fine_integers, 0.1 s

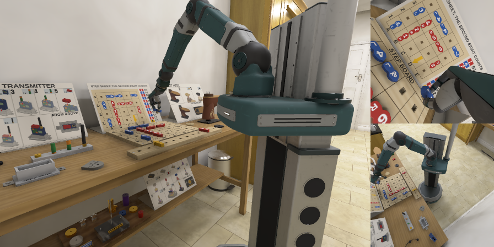R 411 -550 95, -16 -20 -97, 78 -63 0, 6, tips 15 32 124, 16 60 125, 7 45 63. Base. Camera 292 597 250, -5 -98 -21, -100 5 1
41124,-55014,9492,27140,12966,-3487,572,1532,3174,12380,1561,6008,12483,670,4485,6262,0,0,0

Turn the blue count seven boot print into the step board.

38793,-57380,6267,27879,12012,-3265,0,1602,4112,12125,1667,5135,12201,667,4487,6252,-3,0,-4
